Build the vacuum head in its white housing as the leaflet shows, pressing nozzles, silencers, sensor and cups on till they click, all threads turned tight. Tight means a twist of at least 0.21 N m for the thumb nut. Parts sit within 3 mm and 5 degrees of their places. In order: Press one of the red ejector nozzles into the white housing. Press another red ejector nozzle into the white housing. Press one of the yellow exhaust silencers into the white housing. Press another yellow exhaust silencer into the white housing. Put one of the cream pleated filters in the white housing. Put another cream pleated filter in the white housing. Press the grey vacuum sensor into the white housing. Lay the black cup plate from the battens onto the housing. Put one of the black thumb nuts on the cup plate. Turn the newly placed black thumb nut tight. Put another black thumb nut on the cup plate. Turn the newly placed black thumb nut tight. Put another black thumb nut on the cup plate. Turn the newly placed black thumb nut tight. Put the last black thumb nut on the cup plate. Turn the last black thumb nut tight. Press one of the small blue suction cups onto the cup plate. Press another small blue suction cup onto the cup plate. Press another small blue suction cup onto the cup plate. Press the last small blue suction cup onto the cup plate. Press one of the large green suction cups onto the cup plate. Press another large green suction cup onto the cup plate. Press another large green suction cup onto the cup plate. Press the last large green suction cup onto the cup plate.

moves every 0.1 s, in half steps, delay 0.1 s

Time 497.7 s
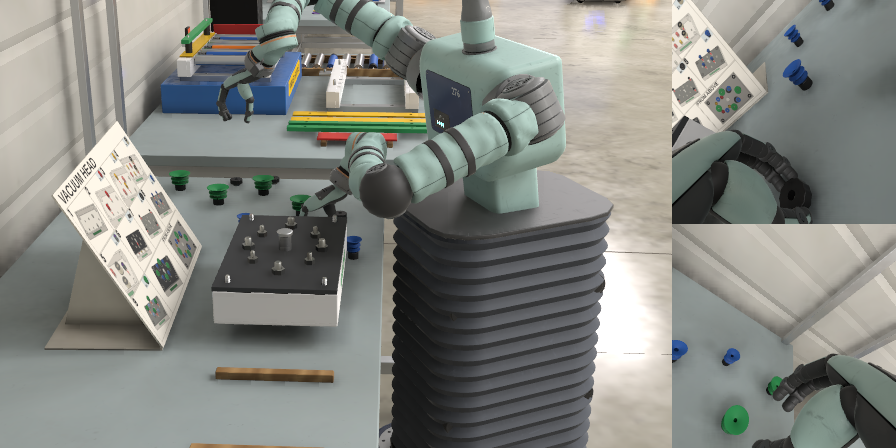C521 R445632743500600500412500547037t513515604i520564605m505564605e483571803 L489683696500600500596500529024t513478604i520442605m505442605e521634629

hold
L503494500t501493499i499504500m500504499
L503486500t501492498i500505499
L502472497500498500500m500505499
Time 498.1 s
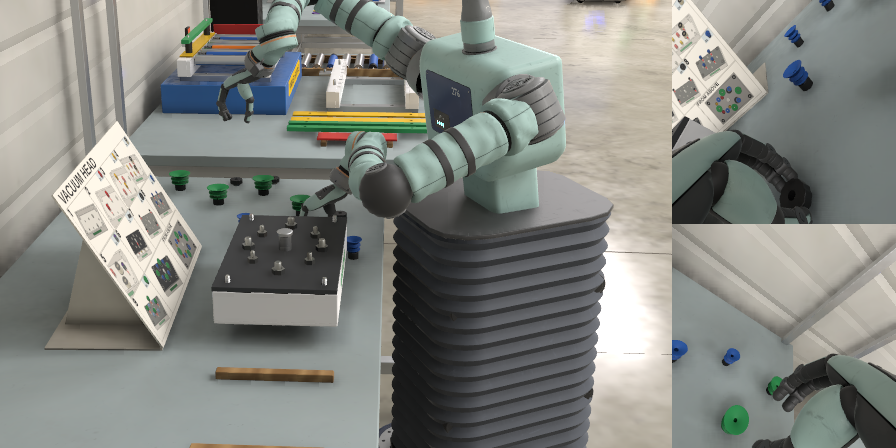C521 R445632743500600500412500547037t513515604i520564605m505564605e483571803 L489682697500600500596500529023t513478604i520442605m505442605e520633629

L502446494500492500500t500491498i500505499
L500424490500484500500i499505499
L495412476500476500500t501490498m500505498
L488408460500470500500t501489498i499505499m499506498
